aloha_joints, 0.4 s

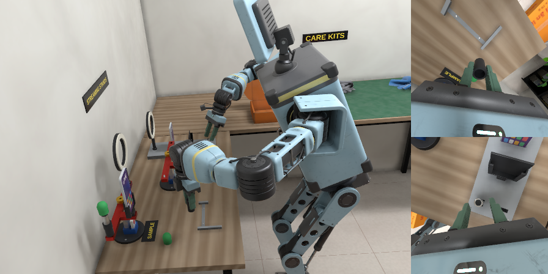R joints 75 78 -72 135 -124 59 -148, 407 -283 885, 40 22 -89, 50 -86 1, 44. L joints 114 56 -98 108 -91 83 80, 473 289 929, 0 0 -100, -47 88 0, 26. Torso joints 440. Base. Camera 342 1261 1703, 5 -88 -47, -100 -1 -9
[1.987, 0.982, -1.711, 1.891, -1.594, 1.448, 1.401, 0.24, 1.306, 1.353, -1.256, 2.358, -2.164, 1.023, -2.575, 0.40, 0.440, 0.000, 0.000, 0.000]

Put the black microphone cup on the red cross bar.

[2.024, 0.799, -1.657, 1.749, -1.536, 1.516, 1.914, 0.00, 1.307, 1.354, -1.255, 2.358, -2.163, 1.023, -2.576, 0.40, 0.440, 0.000, 0.000, 0.000]
